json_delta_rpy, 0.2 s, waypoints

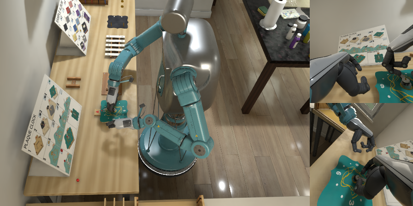R 395 124 50, -1 2 -100, 32 95 1, 8, tips 18 31 106, 18 64 108, 6 44 72. L 396 237 60, 56 -38 -74, -81 -43 -39, 12, tips 18 -28 107, 18 -66 108, 6 -43 74. Base. Camera 313 1066 1333, -9 -60 -79, -100 4 8

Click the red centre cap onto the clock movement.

{"right": {"position": {"x": 0.0, "y": -13.9, "z": 11.4}, "rotation": {"roll": 3.0, "pitch": 6.1, "yaw": -9.2}, "thumb": {"thumb_x": 0.0, "thumb_y": 0.3, "thumb_z": 0.1}, "index": {"index_x": 0.0, "index_y": 0.1, "index_z": 0.1}, "middle": {"middle_x": 0.0, "middle_y": 0.0, "middle_z": 1.3}}, "left": {"position": {"x": 23.1, "y": 44.8, "z": -3.3}, "rotation": {"roll": 3.5, "pitch": 5.6, "yaw": 0.2}, "thumb": {"thumb_x": 0.7, "thumb_y": -0.7, "thumb_z": 0.0}, "index": {"index_x": 0.2, "index_y": 0.4, "index_z": 0.0}, "middle": {"middle_x": 0.5, "middle_y": 0.0, "middle_z": 0.2}}, "base": {"forward": 0.0, "left": 0.1, "turn_left": 0.0}}
